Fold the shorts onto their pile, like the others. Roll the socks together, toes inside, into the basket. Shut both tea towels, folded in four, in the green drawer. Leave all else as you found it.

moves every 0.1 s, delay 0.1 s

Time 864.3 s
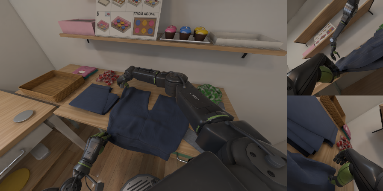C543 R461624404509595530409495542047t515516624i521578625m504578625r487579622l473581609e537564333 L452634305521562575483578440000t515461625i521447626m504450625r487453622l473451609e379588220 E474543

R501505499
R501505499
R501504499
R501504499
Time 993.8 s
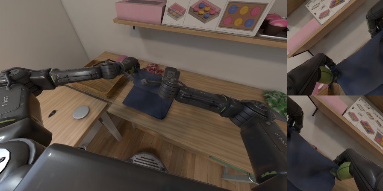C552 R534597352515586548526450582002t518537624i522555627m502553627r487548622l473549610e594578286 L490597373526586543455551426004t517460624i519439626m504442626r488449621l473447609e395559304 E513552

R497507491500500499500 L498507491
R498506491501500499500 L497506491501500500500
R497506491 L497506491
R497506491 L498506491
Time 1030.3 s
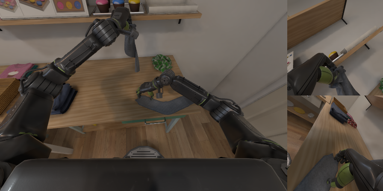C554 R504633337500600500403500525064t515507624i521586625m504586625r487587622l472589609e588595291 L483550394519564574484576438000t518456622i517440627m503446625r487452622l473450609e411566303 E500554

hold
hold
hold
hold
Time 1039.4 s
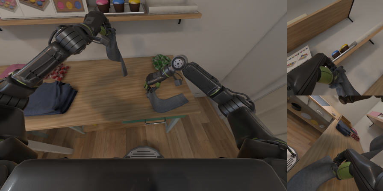C554 R513614337493600499400493497000t520546620i522562626m504558626r487553622l472555609e594587293 L458550381517564575485577437000t518456622i517440627m503446625r487452622l473450609e388566287 E500554

R505486502500493501500t500521490i498479492r500499500 L486498491
R506486502500492501500 L486499491500499500500
R506486503500492501500l500499500 L486499492
R506486502500493502500t500521489i499478492m500489495r500499500 L487499492500499500500
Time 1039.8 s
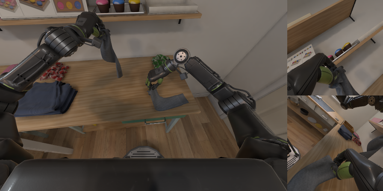C554 R515608339491600498402491485000t519547621i520563626m504558626r487552622l472555609e593583296 L451550377516564575486577437000t518456622i517440627m503446625r487452622l473450609e383565280 E500554

R506487502500493502500 L486499491
R506486502500493501500 L486499491500499500500
R506486502499493501500i500477491 L486498491500499500500
R506486502499493501500r500499500l500499500 L487499492500499500500e491494487
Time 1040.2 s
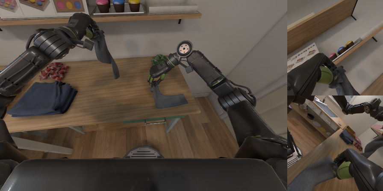C554 R517603340489599497404489476000t518547621i519562626m503557626r487552622l472554609e592581298 L445550374515564575487577437000t518456622i517440627m503446625r487452622l473450609e380564275 E500554

R506487502500493501500 L486499492500499500500
R506486502500493501500m502489495 L486498492500499500500
R505486502500493501500 L486499491
R504486502500493500500 L486499492
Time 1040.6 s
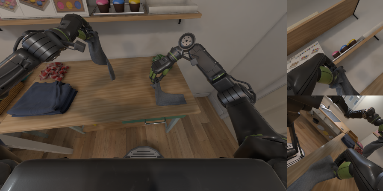C554 R520597341488599495407487464000t518547621i516562626m504557626r487551622l472553609e589576301 L438550371514564575488577437000t518456622i517440627m503446625r487452622l473450609e375561268 E500554

R504486501500493500500 L486499492500499500500
R503486501500493501500 L486499492
R504486501500494501500 L486499492
R504486501499494500500 L486498493500499500500
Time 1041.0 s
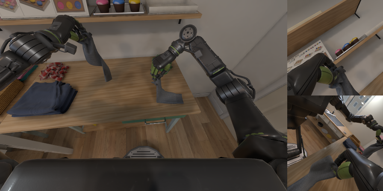C554 R521591343487599494412486455000t518547621i516562626m504557626r487551622l472553609e587573304 L431550368514564575489576437000t518456622i517440627m503446625r487452622l473450609e372559261 E500554

R504486501499493500500 L486498493
R504486501500493501500e494486506 L486499492
R504486501500494501500e496485505 L486499492
R504486501500494500500e494484506 L486498492500499500500
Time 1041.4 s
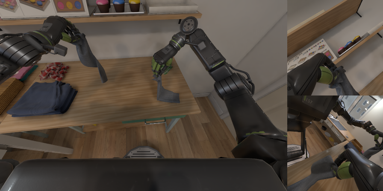C554 R522586343487599492416485447000t518547621i516562626m504557626r487551622l472553609e584569306 L425550366513564575489576436000t518456622i517440627m503446625r487452622l473450609e370557256 E500554

R504487501500493500500e492485506 L486498492
R504486501500493501500e493485505 L486498492
R504486501499494501500e493484505 L486499492500499500500
R504487501499494501500e493485504 L487500493
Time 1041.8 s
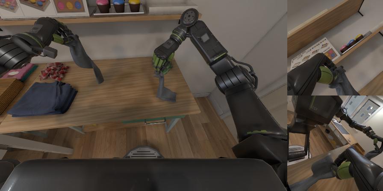C554 R524581345488599490422484439000t518547621i516562626m504557626r487551622l472553609e582563308 L419550363513564576490577436000t518456622i517440627m503446625r487452622l473450609e368555249 E500554

R503491500500496500500 L492499495
hold
hold
hold
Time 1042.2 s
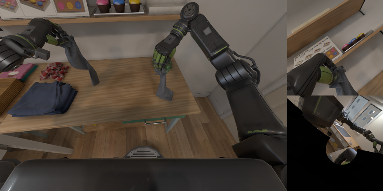C554 R524577345488599489426484435000t518547621i516562626m504557626r487551622l472553609e581558309 L415551361512564575491576436000t518456622i517440627m503446625r487452622l473450609e368553245 E500554

hold
R501499498
L502498499
hold
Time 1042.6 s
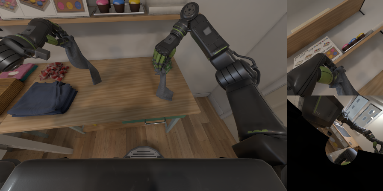C554 R524577345488599489425484435000t518547621i516562626m504557626r487551622l472553609e581558309 L415551361512565575491576436000t518456622i517440627m503446625r487452622l473450609e368553245 E500554

hold
hold
hold
hold
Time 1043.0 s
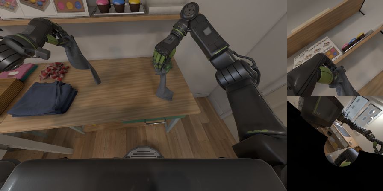C554 R524577345488599489425484435000t518547621i516562626m504557626r487551622l472553609e581558309 L415551361512565575491576436000t518456622i517440627m503446625r487452622l473450609e368553245 E500554

R504492499499501502500e502494500 L501498498
R507485500498503503500e506488499
R508482500498503504500e506485500
R507483500498503504500e507485498
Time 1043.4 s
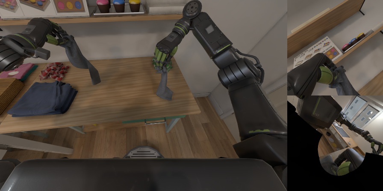C554 R526574345486598488425481437000t518547621i516562626m504557626r487551622l472553609e582556309 L415550361512565575491576436000t518456622i517440627m503446625r487452622l473450609e368553245 E500554

R507482500497504504500
R507482500497504504500
R507483500497503503500
R508483500497503503500
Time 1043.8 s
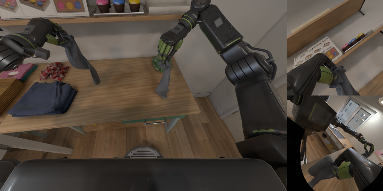C554 R528567346479597485423474442000t518547621i516562626m504557626r487551622l472553609e585551308 L415550361512564575491576436000t518456622i517440627m503446625r487452622l473450609e368553245 E500554

R506483499498504504500
R505484499498506504500
R504485499498506504500
R504485499498506504500
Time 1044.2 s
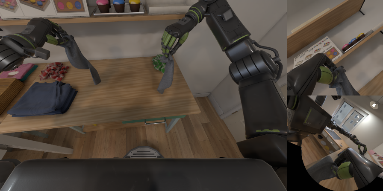C554 R530560346473595483421468448000t518547621i516562626m504557626r487551622l472553609e586550307 L415550361512565575491576436000t518456622i517440627m503446625r487452622l473450609e368553245 E500554

R504485500498506504500
R503484500498506505500
R503484499497505505500
R504486500498506504500
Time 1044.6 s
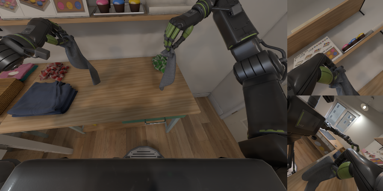C554 R531553347466592483419462457000t518547621i516562626m504557626r487551622l472553609e589549306 L415550361512565575491576436000t518456622i517440627m503446625r487452622l473450609e368553245 E500554

R502490503499508504500
R501496506499510504500
R500499508500511504500
R500500508500511503500m500488494
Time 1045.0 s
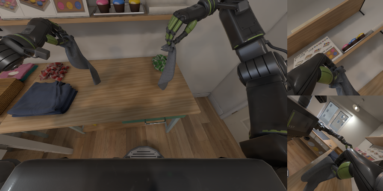C554 R531549349458589485416455469000t518547621i516562626m504557626r487551622l472553609e593550304 L415550361512565575491576436000t518456622i517440627m503446625r487452622l473450609e368553245 E500554

R499499507500511503500
R499499508500512504500
R499499508500512504500
R499499507500511504500
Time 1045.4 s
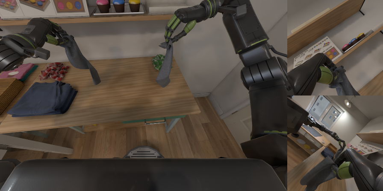C554 R530549353452587492414452482000t518547621i516562626m503557626r487551622l472553609e596553303 L415550361512565575491576436000t518456622i517440627m503446625r487452622l473450609e368553245 E500554

R500499507500511504500
R500499508500511504500
R499498508500512504500
R498499508500512503500
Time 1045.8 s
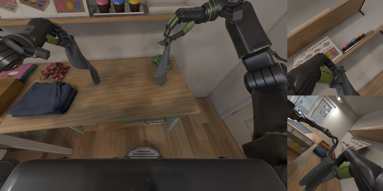C554 R529549357447585500415447496000t518547621i516562626m503557626r487551622l472553609e599556300 L415550361512565575491576436000t518456622i517440627m503446625r487452622l473450609e368553245 E500554

R499499507501511503500
R499499507501511504500e509502494
R499499508500511504500
R499498508500511504500
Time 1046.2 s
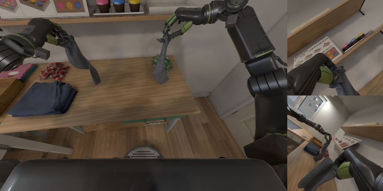C554 R528549361444582510419443511000t518547621i516562626m503557626r487551622l472553609e603558297 L415550361512565575491576436000t518456622i517440627m503446625r487452622l473450609e368553245 E500554

R499499507500511504500
R499499507500512503500
R498499507501512503500
R498499506501511502500
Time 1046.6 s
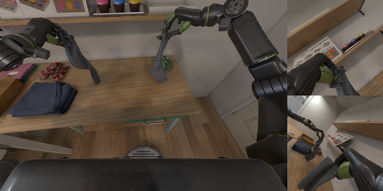C554 R527549366442579519425439524000t518547621i516562626m503557626r487551622l472553609e606559295 L415550361512565575491576436000t518456622i517440627m503446625r487452622l473450609e368553245 E500554

R498500506501511501500
R497499506502512501500
R497499506501512501500 L501499499
R498499507501512502500
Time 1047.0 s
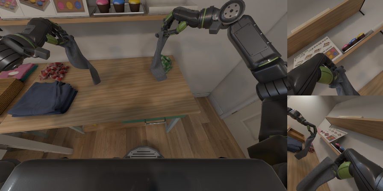C554 R525549369445578531431437536000t518547621i516562626m503557626r487551622l472553609e609559293 L415550361512565575491576436000t518456622i517440627m503446625r487452622l473450609e368553245 E500554

R498500507502512502500
R498500506502512501500
R497499506501511501500e502489499
R497499506501511501500e501488500
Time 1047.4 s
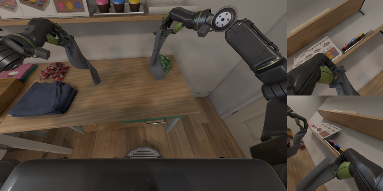C554 R524549373450576541440435546000t517547621i516562626m503557626r487551622l472553609e611556291 L415550362512565575491576436000t518456622i517440627m503446625r487452622l473450609e368553246 E500554

R497499506501512501500
R497500507501512502500
R497498507502512502500
R498500506502511501500
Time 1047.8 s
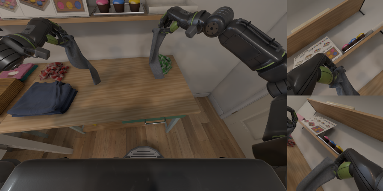C554 R523549377456574550450433555000t518547621i516562626m503557626r487551622l472553609e610552292 L415550362512565575490576436000t518456622i517440627m503446625r487452622l473450609e368553246 E500554

R499498503501507501500
hold
R501499499
hold
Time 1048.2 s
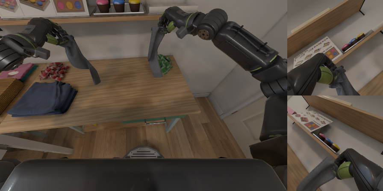C554 R522549379461573556456432559000t518547621i516562626m503557626r487551622l472553609e609554293 L415550362512565575491576436000t518456622i517440627m503446625r487452622l473450609e368553246 E500554

hold
R499499502501505500500
R498500505501510501500
R497500507501511502500
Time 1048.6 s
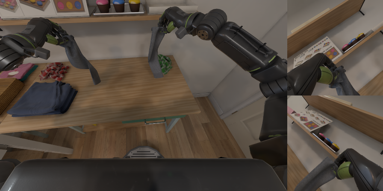C554 R522549380462573557458432560000t517547621i516562626m503557626r487551622l472553609e608555294 L415550362512565575490576436000t518456622i517440627m503446625r487452622l473450609e368553246 E500554

R497499507501512502500
R497499507502512501500
R498499506502511501500
R499499503501507501500
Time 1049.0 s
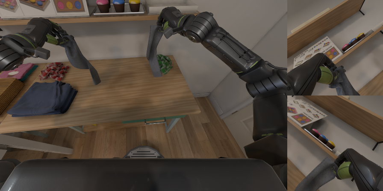C554 R520550384471571564470430565000t518547621i516562626m503557626r487551622l472553609e602559298 L415550362512565575491576436000t518456622i517440627m503446625r487452622l473450609e368553246 E500554

hold
hold
hold
hold
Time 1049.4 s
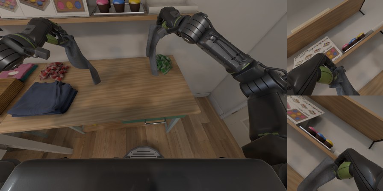C554 R520550385475571566475429566000t518547621i516562626m503557626r487551622l472553609e600560299 L415550361512565575491576436000t518456622i517440627m503446625r487452622l473450609e368553246 E500554

hold
hold
hold
hold
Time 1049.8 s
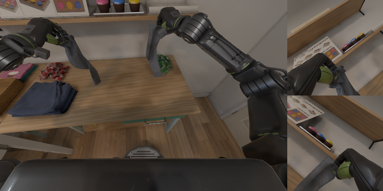C554 R520550385475571566474429566000t518547621i516562626m503557626r487551622l472553609e600560299 L415550361512565575491576436000t518456622i517440627m503446625r487452622l473450609e368553246 E500554

hold
hold
hold
R500504498500501500500
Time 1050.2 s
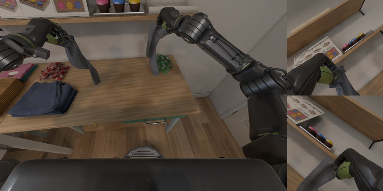C554 R520550385475571566474429566000t518547621i516562626m503557626r487551622l472553609e600560299 L415550361512565575491576436000t518456622i517440627m503446625r487452622l473450609e368553246 E500554

R498509496500503500500
R497511495500503500500
R497510496500503500500
R497511496500503500500
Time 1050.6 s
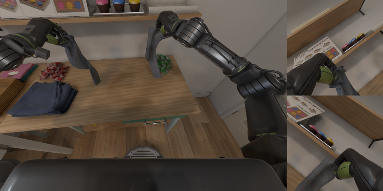C554 R519554384477571567477429567000t518547621i516562626m503556626r487551622l472553609e599564300 L415550361512565575491576436000t518456622i517440627m503446625r487452622l473450609e368553246 E500554

R496511495500503501500e496506501
R496510494500503500500
R495509493499503500500
R493508492499503500500
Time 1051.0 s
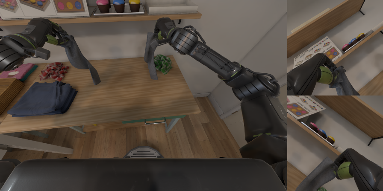C554 R517558382480571568479429568000t518547621i516562626m503556626r487551622l472553609e598566300 L415550361512565575491576436000t518456622i517440627m503446625r487452622l473450609e368553245 E500554

R493507492499503500500
R494508492499503500500
R494508492499503500500
R494508492499503500500
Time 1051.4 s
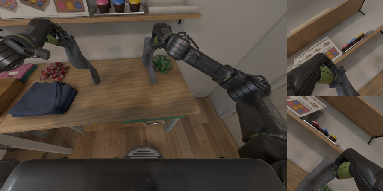C554 R514562380483572567482431570000t518547621i516562626m503556626r487551622l472553609e595569301 L415551361512565575491576436000t518456622i517440627m503446625r487452622l473450609e368553246 E500554

R494508492499503500500
R493508492499502500500
R493508492499502500500
R494508493499503499500
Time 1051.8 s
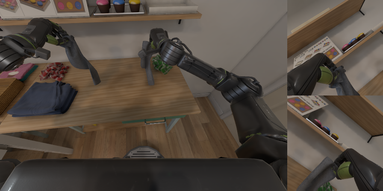C554 R511566376485573567485432571000t518547621i516562626m503556626r487551622l472553609e591571302 L415550361512565575491576436000t518456622i517440627m503446625r487452622l473450609e368553246 E500554

R494508492499504499500
R494509492499504500500
R494509492498503500500
R494508492498503500500
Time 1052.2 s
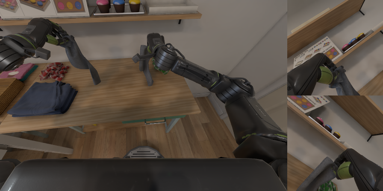C554 R508571374490574566488433573000t518547621i516562626m503556626r487551622l472553609e587574303 L415550361512565575491576436000t518456622i517440627m503446625r487452622l473450609e368553246 E500554

R494508492499503500500
R493509492499503500500e490503503
R494509492498504500500
R494508492498504500500
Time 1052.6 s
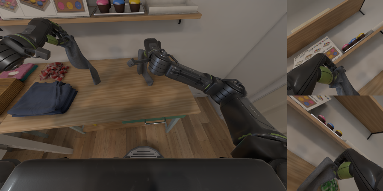C554 R504575370493576565492435575000t518547621i516562626m503556626r487551622l472553609e582576305 L415550362512565575491576436000t518456622i517440627m503446625r487452622l473450609e368553246 E500554

R494509492498503500500
R494509492498503500500
R494509492499503500500
R494508492499504500500
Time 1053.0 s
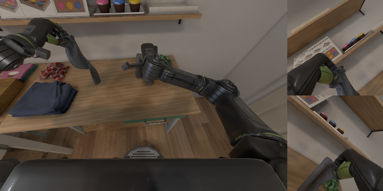C554 R502580367496578563496437578000t518547621i516562626m503556626r487551622l472553609e578579305 L415550362512565575491576436000t518456622i517440627m503446625r487452622l473450609e368553246 E500554

R494509492498504500500
R493509492498503500500
R494509491498503500500
R494509491498503500500
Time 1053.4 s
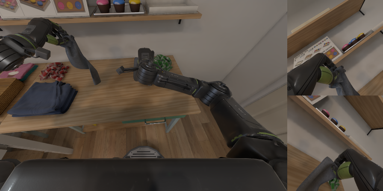C554 R499584364500579561500439579000t518547621i516562626m503556626r487551622l472553609e572581305 L415550362512565575491576436000t518456622i517440627m503446625r487452622l473450609e368553246 E500554

R494509491498503500500
R493509491498503500500e489502501
R494510491498503500500
R494509492498503500500
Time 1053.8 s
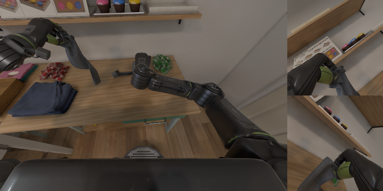C554 R496588361502581559503441581000t518547621i516562626m503556626r487551622l472553609e569583306 L415550362512565575491576436000t518456622i517440627m503446625r487452622l473450609e368553246 E500554

R494510492498503500500
R494509491499503500500
R494509491498503500500
R494509491498503500500
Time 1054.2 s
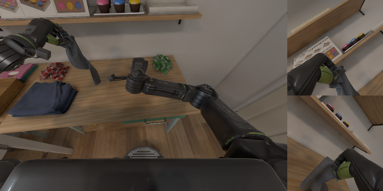C554 R493593358505582556506443582000t518547621i516562626m503556626r487551622l472553609e564585305 L415551362512565575491576436000t518456622i517440627m503446625r487452622l473450609e368553246 E500554

R494508492498503501500
R497505495499502501500
hold
hold
